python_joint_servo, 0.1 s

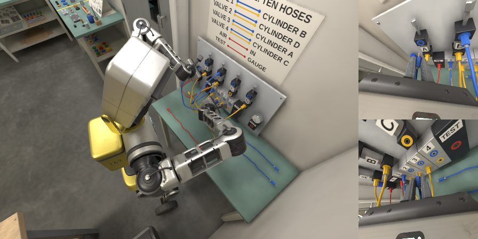R joints 96 0 -125 93 15 -43 -29, 512 140 169, 68 53 -51, 21 -80 -56, 15. L joints 129 50 -135 130 46 -91 -100, 470 318 308, 66 54 -52, 23 -80 -55, 15. Torso joints 466. Base. Camera 110 -379 986, 16 51 -84, 93 -37 -5
right.servo_j([1.681, -0.001, -2.185, 1.621, 0.255, -0.747, -0.509])
right.gripper.move(0.015)
left.servo_j([2.245, 0.872, -2.357, 2.273, 0.805, -1.588, -1.740])
left.gripper.move(0.015)
torso.move(0.466)
base.move(0.000, 0.000, 0.000)

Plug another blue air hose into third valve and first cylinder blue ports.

right.servo_j([1.630, -0.024, -2.199, 1.510, 0.234, -0.685, -0.512])
right.gripper.move(0.000)
left.servo_j([2.189, 0.917, -2.313, 2.228, 0.744, -1.563, -1.822])
left.gripper.move(0.000)
torso.move(0.465)
